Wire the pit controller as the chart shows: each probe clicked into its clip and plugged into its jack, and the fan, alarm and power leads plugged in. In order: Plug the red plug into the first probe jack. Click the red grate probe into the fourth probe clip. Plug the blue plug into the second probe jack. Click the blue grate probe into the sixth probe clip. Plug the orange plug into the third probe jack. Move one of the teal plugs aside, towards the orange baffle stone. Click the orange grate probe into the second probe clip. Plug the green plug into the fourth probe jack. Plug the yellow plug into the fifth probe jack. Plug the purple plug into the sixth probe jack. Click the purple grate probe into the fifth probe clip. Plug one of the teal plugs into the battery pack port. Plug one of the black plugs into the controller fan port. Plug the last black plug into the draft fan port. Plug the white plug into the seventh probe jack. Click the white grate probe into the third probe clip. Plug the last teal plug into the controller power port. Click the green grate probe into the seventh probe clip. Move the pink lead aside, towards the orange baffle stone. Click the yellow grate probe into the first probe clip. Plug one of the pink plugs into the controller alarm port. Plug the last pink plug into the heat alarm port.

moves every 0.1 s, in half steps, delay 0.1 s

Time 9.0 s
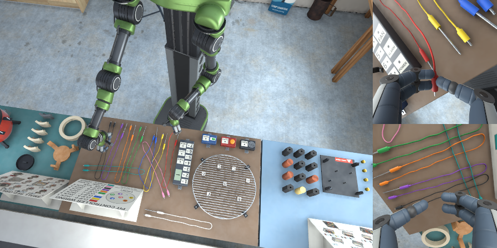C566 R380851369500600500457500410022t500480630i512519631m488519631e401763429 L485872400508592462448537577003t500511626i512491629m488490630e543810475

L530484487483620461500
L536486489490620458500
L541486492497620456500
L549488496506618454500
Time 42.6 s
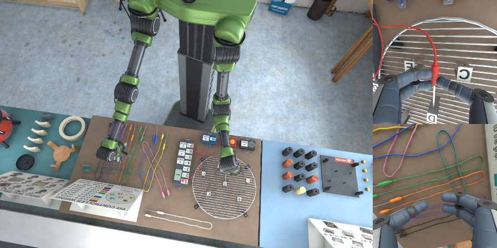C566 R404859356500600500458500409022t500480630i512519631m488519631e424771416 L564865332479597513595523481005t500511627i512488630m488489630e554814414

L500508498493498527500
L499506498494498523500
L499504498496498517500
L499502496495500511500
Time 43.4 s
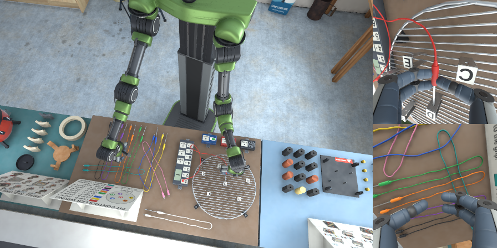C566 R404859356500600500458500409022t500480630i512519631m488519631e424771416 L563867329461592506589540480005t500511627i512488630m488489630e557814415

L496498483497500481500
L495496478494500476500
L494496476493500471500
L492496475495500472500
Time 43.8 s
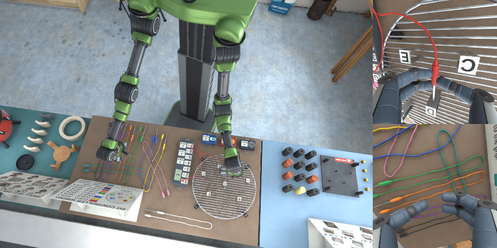C566 R404859356500600500458500409022t500480630i512519631m488519631e424771416 L563868326470595505593530479005t500511627i512488630m488490630e556814414

L494498476494500474500
L495498480497500481500
hold
hold
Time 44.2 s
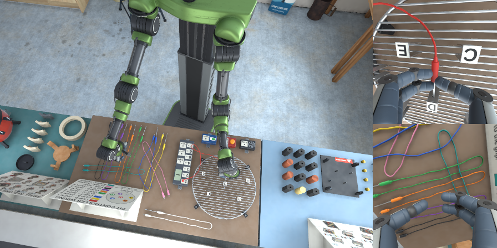C566 R404859357500600500458500409022t500480630i512519631m488519631e424771416 L563867323483599502596517479001t500508626i512488630m488493629e553813412

hold
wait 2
L500498500t500496498i500505498m500504498
L501498502t500499500i500501500m500501500
L501498504t500502500i500499500m500498500
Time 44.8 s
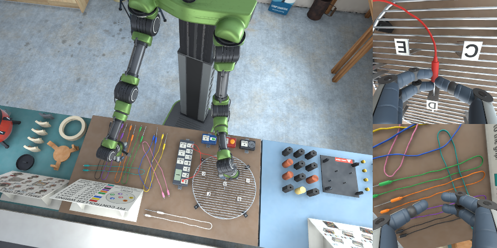C566 R404859356500600500458500409022t500480630i512519631m488519631e424771416 L563867323485599502597515479001t500509626i512488630m488492629e553813412

Lt500503500i500497500m500497500
Lt500504500i500496500m500496500
Lt500504500i500496500m500496500
hold
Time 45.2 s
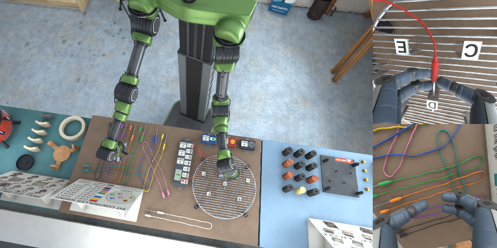C566 R404859356500600500458500409022t500480630i512519631m488519631e424771416 L563867323485599502596516479008t500512626i512485630m488489629e553813412

Lt500503502i500499500m500495501
Lt500504503
Lm500496501
Lt500503502
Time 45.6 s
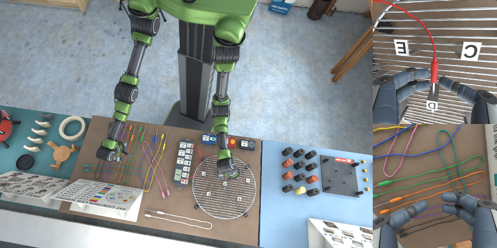C566 R404859356500600500458500409022t500480630i512519631m488519631e424771416 L563867323485599502596516479014t500515627i512483631m488485630e553813412

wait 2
L500498508500498506500
L501498513501498511500
L503500519503496519500
L504500524506496526500
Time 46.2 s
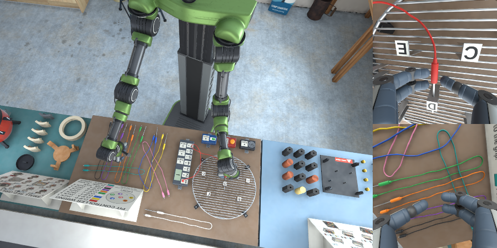C566 R404859356500600500458500409022t500480630i512519631m488519631e424771416 L563867323482598503596518479018t500518629i512483631m488483630e553814412

L503502528507494531500
L504502526507496531500
L501500521504496524500
L502500517504498517500
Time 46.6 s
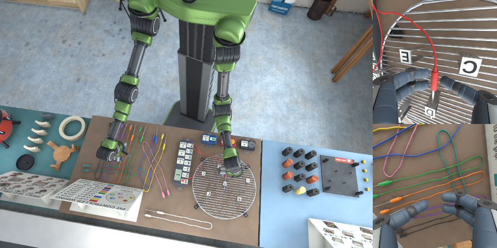C566 R404859356500600500458500409022t500480630i512519631m488519631e424771416 L563868327467594505593533482018t500518629i512483631m488483630e556814414

hold
hold
hold
hold
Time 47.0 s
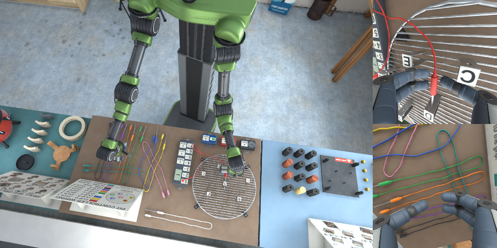C566 R404859356500600500458500409022t500480630i512519631m488519631e424771416 L563868329460592506590540484018t500518629i512483631m488483630e557814414

Lt500496500i500504500m500504500
Li500505500
Lt500496500i500505500m500504500
Lt500496500i500505500m500504500
Lt500496500i500505500m500500501
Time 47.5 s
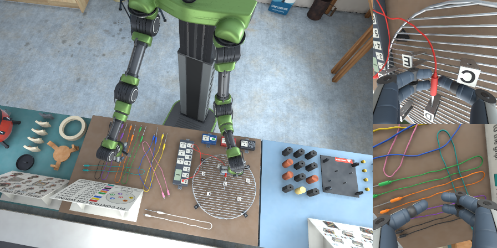C566 R404859356500600500458500409022t500480630i512519631m488519631e424771416 L563868329460592506590540484010t500514629i512487631m488487630e557814414

Lt500501500i500505500m500499500
Lt500498499i500501499m500502499
Lt500493496i500505497m500507497
Lt500488492i500507495m500510495
Lt500491494i500506496m500507497
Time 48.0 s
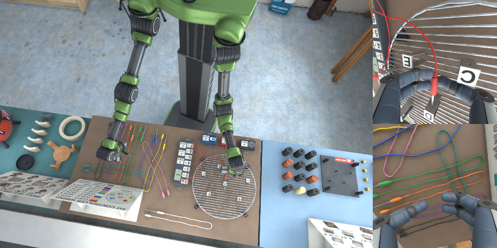C566 R404859356500600500458500409022t500480630i512519631m488519631e424771416 L563868329460592506590540484006t500512629i512490630m488488630e557814414

Lt500491494i500507496m500508496
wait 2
Lt500491495
hold
L498494500t500490494i500508496
L499492498499500498500m500509496
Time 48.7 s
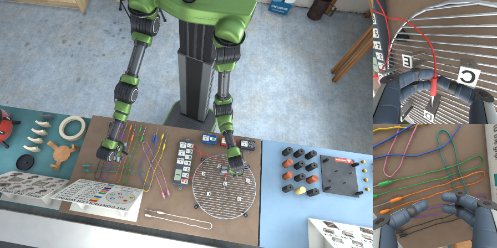C566 R404859356500600500458500409022t500480630i512519631m488519631e424771416 L563868329460592506590540484005t500511628i512490630m488488630e557814414

L498492493498500493500
L497494489498500491500t500489493i500509495m500510495
L495496486497500487500t500488493
L496496483498500485500
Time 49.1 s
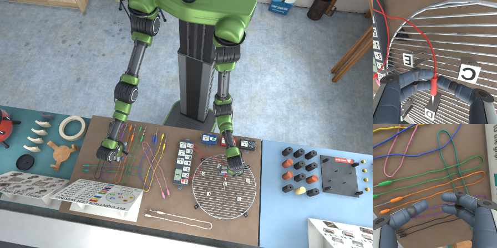C566 R404859356500600500458500409022t500480630i512519631m488519631e424771416 L563867328463593506591537484005t500511628i512490630m488488630e557814414

L496496483496500483500
L496496483496500483500
L496496483494500482500
L496496483496500483500
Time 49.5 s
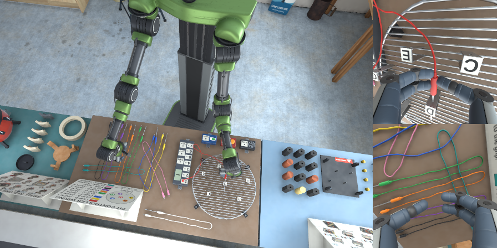C566 R404859356500600500458500409022t500480630i512519631m488519631e424771416 L563868326471596505594530483005t500511628i512490630m488488630e555814413

L494496482496500483500
L497496481496500483500
L497496481497500487500
L497496481498500491500
